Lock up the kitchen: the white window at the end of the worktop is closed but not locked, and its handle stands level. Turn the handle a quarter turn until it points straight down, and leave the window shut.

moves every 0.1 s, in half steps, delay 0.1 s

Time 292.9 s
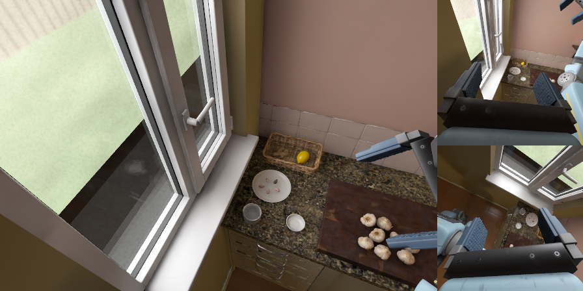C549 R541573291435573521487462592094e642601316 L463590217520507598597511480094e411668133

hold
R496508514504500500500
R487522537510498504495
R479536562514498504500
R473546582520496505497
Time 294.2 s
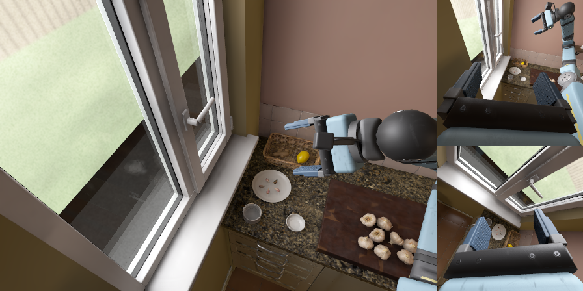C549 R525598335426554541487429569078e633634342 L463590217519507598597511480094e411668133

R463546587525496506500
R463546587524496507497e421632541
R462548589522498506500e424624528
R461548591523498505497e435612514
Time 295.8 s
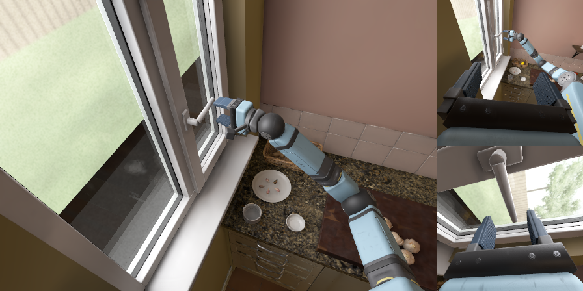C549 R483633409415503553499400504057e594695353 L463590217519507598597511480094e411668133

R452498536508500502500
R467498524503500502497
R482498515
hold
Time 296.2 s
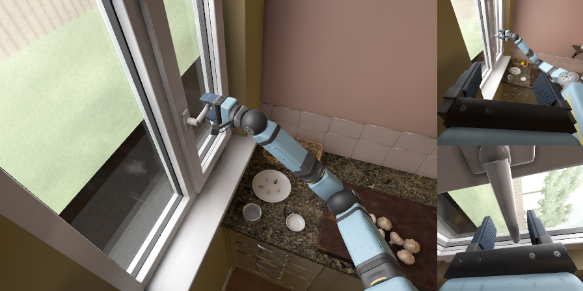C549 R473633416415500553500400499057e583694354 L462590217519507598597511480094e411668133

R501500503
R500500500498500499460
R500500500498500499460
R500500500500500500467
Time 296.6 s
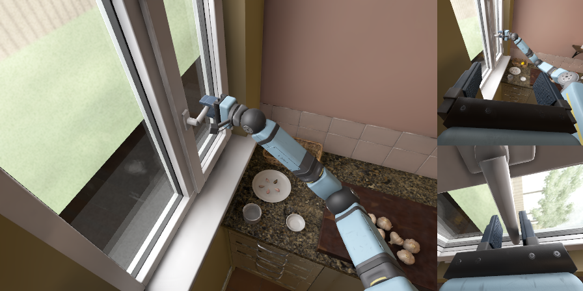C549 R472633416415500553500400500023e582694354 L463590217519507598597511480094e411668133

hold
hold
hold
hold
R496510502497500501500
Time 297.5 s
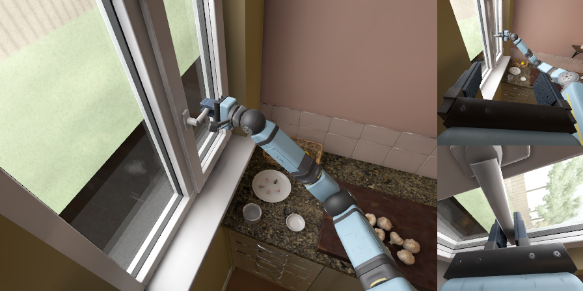C549 R472635416416502554506401512016e580696354 L463590217520507598597511480094e411668133

R485548491459498517500
R482548487461498518500
R480546483462498516500
R478546479465498516500
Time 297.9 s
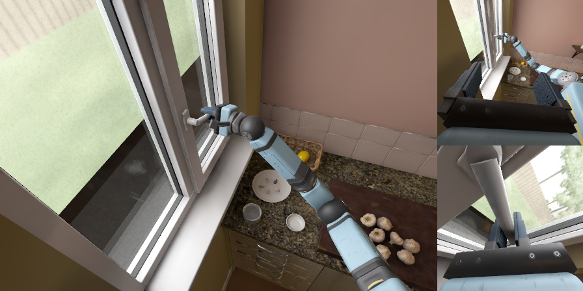C549 R472642414415506553519410540016e575704350 L463590217520507598597511480094e411668133

R477544476465498516500
R476540474466498514500
R476536471468496513500
R475534468467496515500
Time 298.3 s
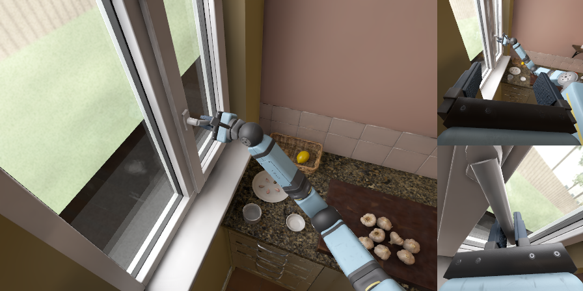C549 R470648411414510551529428563016e570711346 L463590218520507598597511480094e411668133

R474532465467496515500e468540471
R474530463468496513500
R472526462470496514500
R473522460470498514500
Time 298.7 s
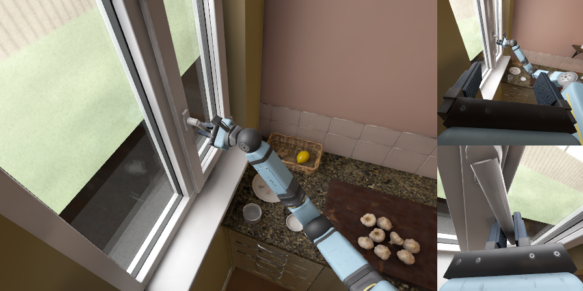C549 R468652406413513547536451579016e564717342 L463590218520507598597511480094e411668133

R472520457469498516500
R472516457469498516500
R473512456470498514500
R473510456470498514500
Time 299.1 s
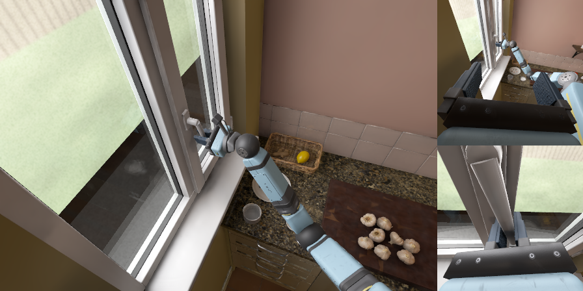C549 R465654400411515544540479589016e557722337 L463590218520507598597511480094e411668133

R473506453469498516500e458526465
R474502454472498516500e458522465
R479502466485498509500
R481502470
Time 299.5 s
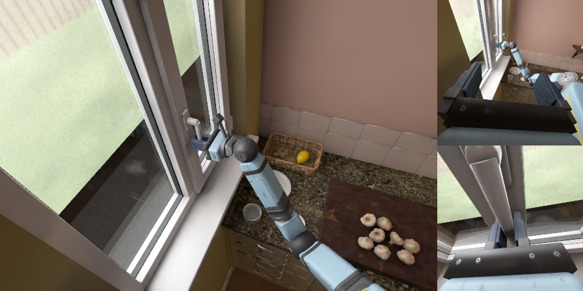C549 R463655395410515541542500591016e549725331 L463590219520507598597511480094e411668133

hold
hold
R481502470491498506540
R481502470491496506540
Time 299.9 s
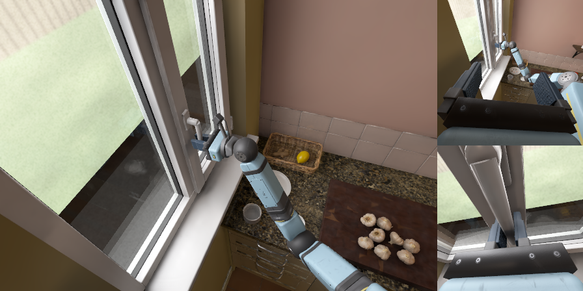C549 R463655395410515541542500591016e549725331 L464590219519508598597511480094e411668133

R481502470491496506540
R481502470491498506540
R492500490494500506525
hold
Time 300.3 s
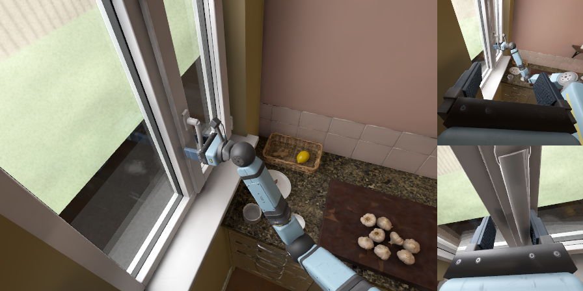C549 R460655390409514540541503591066e548726330 L462590216519507598597511480094e411668133

R510502506497500501514
R529496492
R552490473500500500514
R575486462e543522496
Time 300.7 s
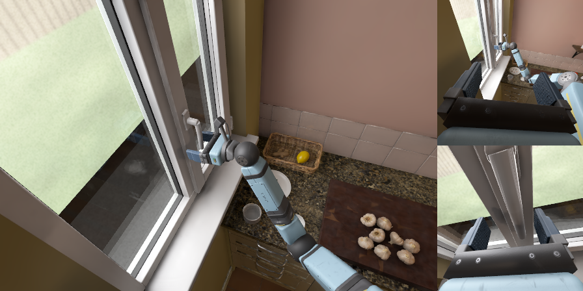C549 R465655390409514540541505591091e550727330 L463590218520507598597511480094e411668133

R590486461e548522494
R586488466e545518495
R568490474
R537494483
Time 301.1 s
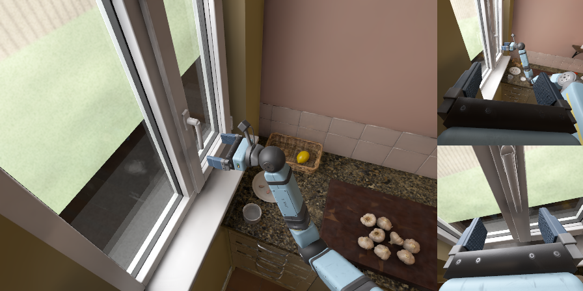C549 R483652382409514540541505591094e559732328 L463590218520507598597511480094e411668133

hold
hold
hold
hold
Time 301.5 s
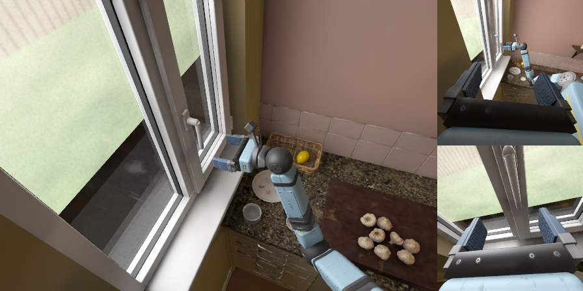C549 R485651380409514540541505591094e562732328 L462590217520507598597511480094e411668133

R502500501
R502500501
hold
hold
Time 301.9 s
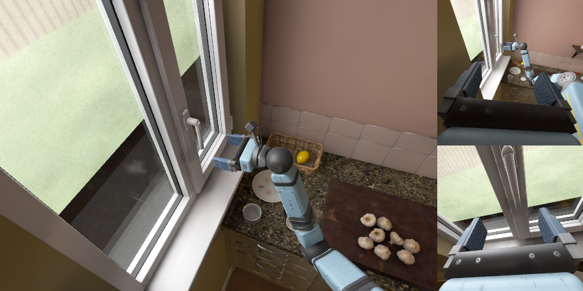C549 R486651381409514540541505591094e562732328 L463590217520507598597511480094e411668133

hold
hold
hold
hold
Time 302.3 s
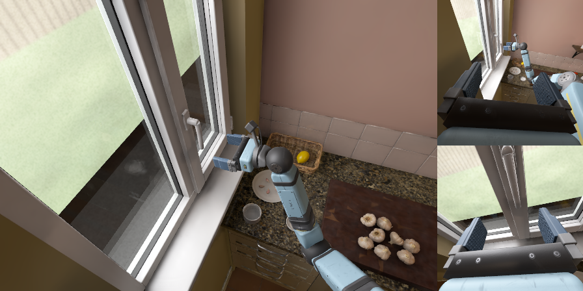C549 R486651381409514540541505591094e562732328 L463590217520507598597511480094e411668133

hold
hold
hold
hold
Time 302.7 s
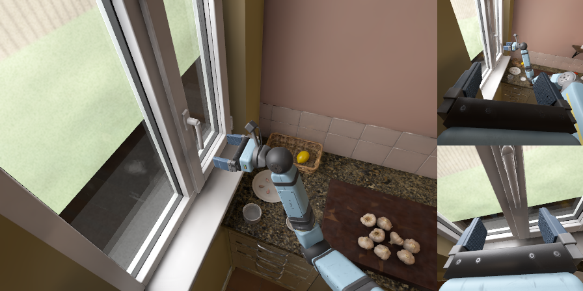C549 R486651381409514540541505591094e562732328 L463590217520507598597511480094e411668133

done
